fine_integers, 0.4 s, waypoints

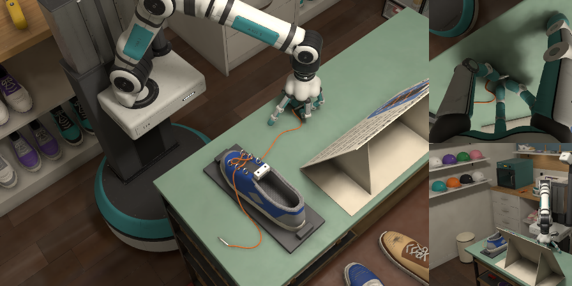R 519 303 3, 0 -1 -100, 99 11 0, 18, tips 0 -17 133, 104 -34 136, 11 14 133, -10 13 133, -102 -33 139. Base. Camera 1087 -420 1114, -48 33 -81, 66 75 -8
51858,30294,275,20975,23317,-178,1821,0,-1716,13325,10412,-3373,13607,1077,1373,13323,-988,1346,13286,-10170,-3332,13854,0,0,0

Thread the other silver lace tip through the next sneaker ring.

51806,30243,560,20995,23299,10,1882,0,-1773,13322,11369,-3679,12856,1005,1353,13283,-1015,1361,13337,-11366,-3688,12829,-4,19,2
